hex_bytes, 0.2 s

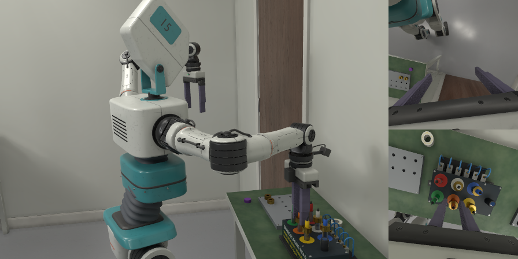R 290 541 1069, 0 100 0, 19 0 -98, 35. L -12 309 1732, 0 100 0, -46 0 89, 128. Base. Camera 652, -1 23 97, 100 5 0

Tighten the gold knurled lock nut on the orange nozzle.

8008008008008012BDB98800800800800800800000800800800
